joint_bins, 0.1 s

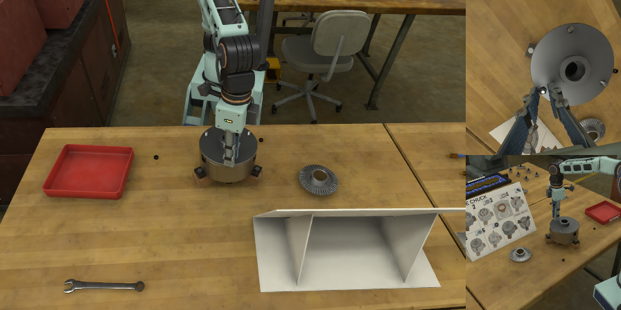R joints 17 29 43 85 -20 74 126, 536 117 1003, 0 0 -100, -99 14 0, 20. Torso joints 273. Base. Camera 1079 175 1583, -68 -7 -73, -16 99 6

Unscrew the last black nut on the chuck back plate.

123 126 120 128 133 127 158 15 128 128 128 128
